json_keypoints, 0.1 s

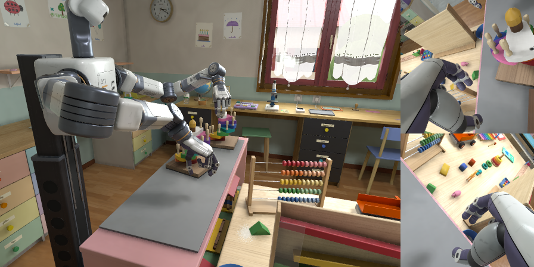R 494 -173 928, 0 0 -100, 100 8 0, 50, tips 15 14 124, 24 79 125, 6 79 125, -10 40 66, -22 39 60. L 565 252 1029, 0 0 -100, -25 97 0, 50, tips 15 -14 124, 23 -79 125, 6 -79 125, -10 -40 66, -22 -39 60. Base. Camera 513 -939 1322, -3 95 -32, 100 3 1
{"right": {"points": [494.2, -172.8, 1047.7, 459.2, -175.7, 927.8, 528.6, -170.4, 927.6], "thumb": [14.9, 14.4, 124.1], "index": [23.6, 78.9, 125.3], "middle": [6.2, 79.2, 125.1], "ring": [-9.8, 39.9, 66.0], "little": [-21.7, 38.8, 59.6]}, "left": {"points": [565.0, 251.8, 1149.0, 555.9, 285.7, 1029.1, 573.4, 217.9, 1029.0], "thumb": [14.7, -14.1, 124.4], "index": [23.5, -78.9, 125.2], "middle": [6.4, -79.2, 125.4], "ring": [-10.0, -40.1, 66.2], "little": [-21.6, -38.8, 59.8]}, "base": [0.0, 0.0, 0.000]}

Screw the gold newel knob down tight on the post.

{"done": true}
